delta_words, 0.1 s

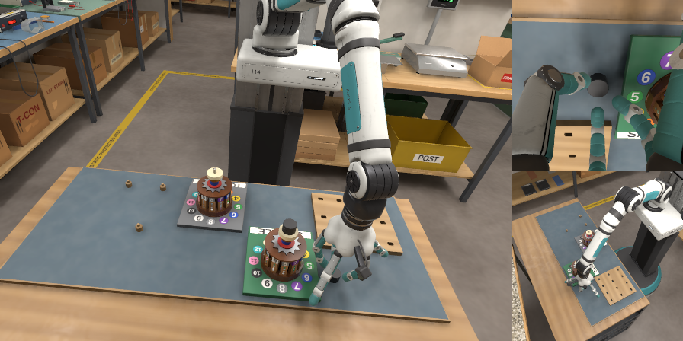R 234 584 433, 0 100 0, -57 0 82, 38, tips 0 -27 147, 113 -37 129, 16 22 147, -16 22 147, -112 -37 130. Base. Camera 639, 5 60 80, 100 -8 0

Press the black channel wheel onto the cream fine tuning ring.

R left 1 down 3 away 1 open 1t500500499i500501501m500500500r500500500l499500499 B500500500
